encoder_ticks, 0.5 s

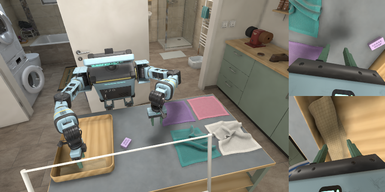R joints 130 19 -101 44 -82 83 -65, 717 -235 63, 12 -1 -99, -99 1 -12, 62. L joints 138 36 -95 79 102 -97 43, 595 235 133, -1 1 -100, -1 -100 -1, 44. Torso joints 334. Base. Camera 1318 44 910, -79 13 -60, 19 98 -4
3527,2262,898,2543,1116,2996,1303,62,3614,2453,964,2945,3205,947,2537,44,334,0,0,2048

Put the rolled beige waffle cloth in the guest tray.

3583,2316,911,2676,1128,3053,1291,62,3614,2453,964,2945,3205,947,2537,44,334,0,0,2048
